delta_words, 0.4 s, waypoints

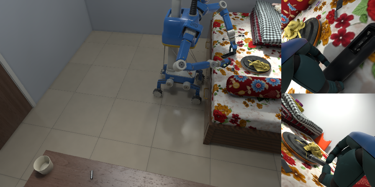R 775 1299 1530, 60 79 15, 77 -62 18, 0, tips 17 35 106, 19 56 107, 6 45 63. L 951 1409 1881, 6 100 2, -33 0 94, 27, tips 19 -17 124, 14 -73 125, 6 -46 63. Base. Camera 1429, -5 73 68, 100 6 0

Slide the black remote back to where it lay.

R right 0 tipaway 0 close 1t500504498i500496498m500500500 L right 12 away 20 tipaway 2 cw 15 tipright 10 close 15t500483497i502515497m500500500
